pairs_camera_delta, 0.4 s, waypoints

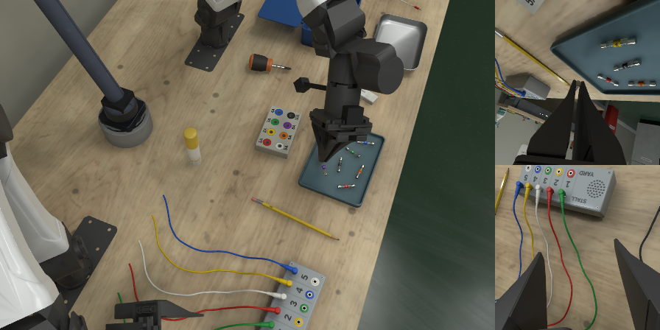R -70 247 654, 63 18 76, 7 96 -28, 75. L 139 -17 879, -6 94 34, 96 -5 29, 5. Camera 797, 0 -52 -85

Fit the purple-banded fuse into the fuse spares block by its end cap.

L: position x=-10 y=-10 z=+0 rotation rx=+4.0 ry=-10.9 rz=-1.8 grip=-2
